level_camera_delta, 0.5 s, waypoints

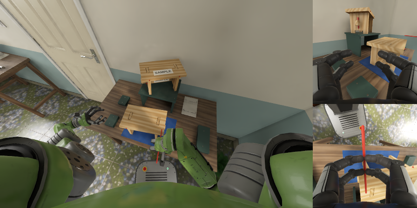R 14 638 122, -23 97 7, -95 -24 18, 0, tips 18 -9 130, 18 8 130, -18 8 130, -18 -9 130. L -386 657 359, 89 0 46, 46 0 -89, 56, tips 18 36 136, 18 -36 136, -18 -37 147, -18 38 146. Base. Camera 832, 0 83 55, 100 0 0

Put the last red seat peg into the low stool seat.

R458537462498500503499t500502499i500496497m500496497r500506497 L500500500500500500501t500499500i500500500m500500500r500500500 B500500500
